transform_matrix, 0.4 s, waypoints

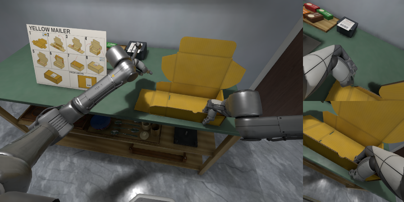R 507 -182 18, -16 18 -97, 98 -5 -17, 0, tips 17 41 134, 25 54 135, 6 54 133, -12 53 130. L 725 90 82, 14 -74 -66, -81 -47 34, 0, tips 23 -48 87, 18 -52 135, 7 -47 81, -11 -43 72. Base. Camera 131 10 561, 64 8 -76, 12 -99 0
right matrix: 0.076 0.984 -0.160 0.507 0.982 -0.046 0.183 -0.182 0.173 -0.171 -0.970 0.018; gripper: 0.000; thumb: 0.017 0.041 0.134; index: 0.025 0.054 0.135; middle: 0.006 0.054 0.133; ring: -0.012 0.053 0.130
left matrix: 0.564 -0.813 0.144 0.725 -0.489 -0.469 -0.735 0.090 0.666 0.344 -0.662 0.082; gripper: 0.000; thumb: 0.023 -0.048 0.087; index: 0.018 -0.052 0.135; middle: 0.007 -0.047 0.081; ring: -0.011 -0.043 0.072
base: 0.000 0.000 0.000

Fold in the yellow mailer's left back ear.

right matrix: 0.081 0.983 -0.165 0.506 0.982 -0.050 0.182 -0.185 0.171 -0.177 -0.969 0.013; thumb: 0.018 0.076 0.116; index: 0.020 0.035 0.124; middle: 0.005 0.046 0.129; ring: -0.011 0.050 0.129
left matrix: 0.563 -0.814 0.144 0.715 -0.489 -0.469 -0.736 0.045 0.666 0.344 -0.662 0.046; thumb: 0.022 -0.048 0.087
